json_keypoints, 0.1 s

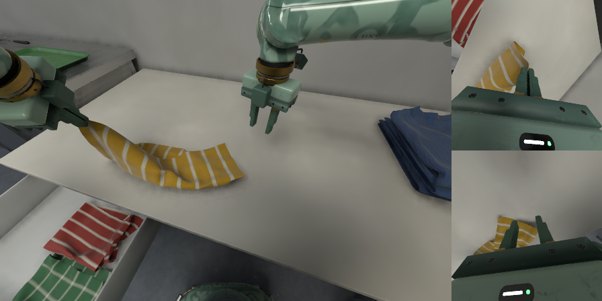R 528 -92 939, -1 0 -100, -63 -78 1, 36. L 495 331 978, 42 14 -90, 90 10 43, 2. Base. Head 0 50. Camera 224 0 1196, 64 0 -77, 0 -100 0
{"right": {"points": [528.9, -91.5, 1058.5, 545.3, -70.0, 938.3, 510.1, -113.6, 938.8]}, "left": {"points": [444.8, 314.2, 1086.1, 505.0, 332.2, 983.3, 485.0, 329.9, 973.6]}, "base": [0.0, 0.0, 0.000], "head": [0.001, 0.872]}

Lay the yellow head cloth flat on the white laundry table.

{"right": {"points": [544.7, -60.6, 1041.9, 563.9, -41.8, 921.6, 522.6, -79.7, 922.2]}, "left": {"points": [444.8, 314.1, 1086.2, 505.3, 332.1, 983.5, 484.6, 329.7, 973.4]}, "head": [-0.002, 0.872]}
